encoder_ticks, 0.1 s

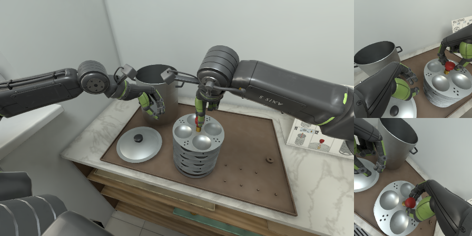R joints 97 3 -81 91 -111 91 -110, 454 106 1106, -12 -5 -99, 95 27 -13, 25, tips 15 26 124, 24 67 125, 6 66 125, -10 43 56, -22 42 51. L joints 121 83 -115 124 90 -48 52, 433 251 1098, -1 -49 -87, -100 1 0, 12, tips 15 -33 125, 24 -60 125, 6 -60 125, -10 -40 66, -22 -39 59. Torso joints 465. Base. Camera 99 36 1440, 67 29 -68, 40 -92 0
3152,2086,1127,3086,784,3078,801,25,15,26,124,24,67,125,6,66,125,-10,43,56,-22,42,51,3429,2997,738,3462,3069,1507,2644,12,15,-33,125,24,-60,125,6,-60,125,-10,-40,66,-22,-39,59,465,0,0,2048

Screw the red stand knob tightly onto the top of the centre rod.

3176,2038,1101,3046,785,3165,999,11,15,39,121,23,61,123,6,59,122,-10,42,56,-22,42,51,3429,2996,739,3461,3071,1506,2643,13,15,-33,125,24,-60,125,6,-60,125,-10,-40,65,-21,-39,59,465,0,0,2048
